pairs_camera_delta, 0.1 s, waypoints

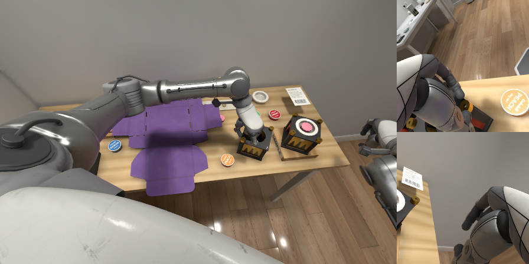R 537 26 605, 17 32 93, 38 -90 23, 14, tips 16 29 122, 18 72 124, 7 47 80, -11 43 71. L 174 26 705, -1 55 83, -63 -65 42, 11, tips 17 -32 122, 18 -70 124, 7 -47 71, -11 -45 63. Base. Head 24 56. Camera 1511, 0 -56 -83

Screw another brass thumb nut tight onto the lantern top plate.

R: position x=+0 y=+0 z=+0 grip=-1 thumb thumb_x=+0 thumb_y=+0 thumb_z=+0 index index_x=+0 index_y=+0 index_z=+0 middle middle_x=+0 middle_y=+0 middle_z=+0 ring ring_x=+0 ring_y=+0 ring_z=+0 | L: position x=+0 y=+0 z=-1 rotation rx=-0.2 ry=-7.2 rz=-11.9 grip=-1 thumb thumb_x=+1 thumb_y=+0 thumb_z=+0 index index_x=+0 index_y=+0 index_z=+0 middle middle_x=+0 middle_y=+1 middle_z=+5 ring ring_x=+0 ring_y=+0 ring_z=+3 | head pan=-0.1 tilt=+0.0
